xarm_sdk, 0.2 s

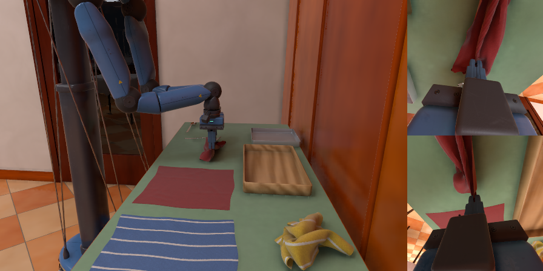R 466 -33 75, 0 0 -100, 100 1 0, 2. L 451 153 48, 0 0 -100, -99 -13 0, 4. Base. Camera 597 -1183 468, -14 95 -29, 99 14 -1
right.set_servo_cartesian([465.6, -33.3, 75.2, 180.0, 0.1, 90.7])
right.set_gripper_position(19)
left.set_servo_cartesian([450.9, 152.6, 47.5, -180.0, 0.2, -82.7])
left.set_gripper_position(33)
base.move(0.0, 0.0, 0.0)

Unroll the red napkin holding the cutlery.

right.set_servo_cartesian([454.2, -34.8, 79.9, 180.1, 0.1, 90.7])
right.set_gripper_position(31)
left.set_servo_cartesian([448.3, 151.3, 48.2, -179.8, -0.3, -73.7])
